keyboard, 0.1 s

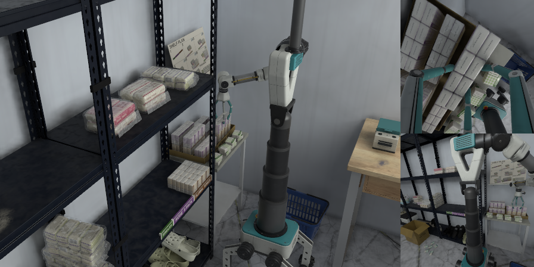R 144 1316 2538, 0 100 1, 89 0 -45, 67, tips 0 -40 201, 34 21 201, -33 21 201. Base. Camera 2117, 0 49 87, 100 0 0

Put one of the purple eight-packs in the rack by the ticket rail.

> r4 x15
